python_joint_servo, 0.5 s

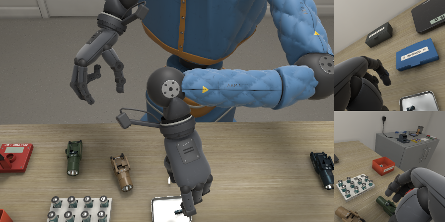R joints 96 -3 -93 94 -140 83 -54, 529 161 921, 16 42 -90, 96 -28 4, 54, tips 17 11 124, 27 82 125, 6 81 125, -13 40 67. L joints 60 53 -54 101 32 -107 100, 557 424 835, 0 0 -100, -35 -94 0, 29, tips 17 -14 111, 26 -74 109, 6 -44 75, -13 -40 67. Torso joints 278. Camera 799 615 1397, -50 -48 -73, -70 72 0
right.servo_j([1.672, -0.048, -1.629, 1.641, -2.439, 1.454, -0.950])
right.gripper.move(0.054)
right.move_thumb(0.017, 0.011, 0.124)
right.move_index(0.027, 0.082, 0.125)
right.move_middle(0.006, 0.081, 0.125)
right.move_ring(-0.013, 0.040, 0.067)
left.servo_j([1.051, 0.933, -0.934, 1.762, 0.563, -1.870, 1.750])
left.gripper.move(0.029)
left.move_thumb(0.017, -0.014, 0.111)
left.move_index(0.026, -0.074, 0.109)
left.move_middle(0.006, -0.044, 0.075)
left.move_ring(-0.013, -0.040, 0.067)
torso.move(0.278)

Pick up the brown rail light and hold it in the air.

right.servo_j([1.390, -0.163, -1.743, 1.361, -2.858, 1.249, -0.575])
right.gripper.move(0.048)
right.move_thumb(0.017, 0.014, 0.123)
right.move_index(0.026, 0.079, 0.125)
right.move_middle(0.006, 0.079, 0.125)
left.servo_j([1.047, 0.931, -0.936, 1.759, 0.561, -1.866, 1.752])
left.gripper.move(0.007)
left.move_thumb(0.017, -0.029, 0.108)
left.move_index(0.026, -0.061, 0.109)
left.move_middle(0.006, -0.044, 0.076)
torso.move(0.279)
